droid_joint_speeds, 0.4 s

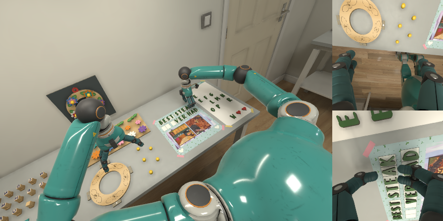R joints 110 51 -68 75 -91 94 58, 612 -145 28, -1 0 -100, -99 16 1, 36, tips 0 -27 129, 12 26 131, -12 26 131. L joints 105 101 -37 115 -60 115 -39, 385 339 235, 0 -1 -100, 0 -100 1, 126, tips 0 75 145, 12 -74 147, -12 -74 147. Torso joints 346. Base. Camera 10 298 717, 66 -30 -69, -55 -82 -17

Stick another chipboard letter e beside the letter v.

[-0.03, 0.10, 0.00, -0.51, -0.02, -0.01, -0.51, 0.71, 0.000, 0.000, 0.000, 0.000, 0.000, 0.000, 0.000, 0.000, 0.000, 0.00, 0.00, 0.00, 0.00, 0.00, 0.00, 0.00, 0.00, 0.000, 0.000, 0.000, 0.000, 0.000, 0.000, 0.000, 0.000, 0.000, 0.000, 0.000, 0.000, 0.000]
